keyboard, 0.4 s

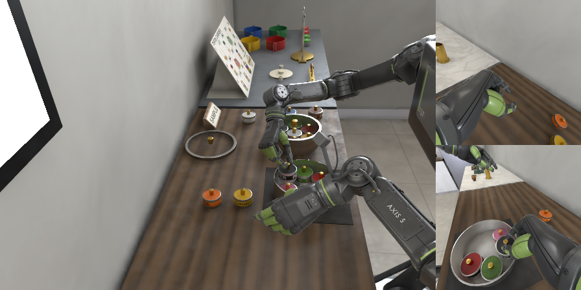R 156 691 939, 41 80 -45, -73 -1 -69, 1, tips 16 35 124, 16 58 125, 6 45 63, -10 43 56, -22 42 51. L 59 592 633, -54 64 54, 71 1 70, 13, tips 15 -27 124, 15 -66 125, 7 -44 74, -10 -40 66, -21 -39 60. Base. Camera 778, -4 54 84, 100 7 0

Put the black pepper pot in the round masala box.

R> d1 f26 x1
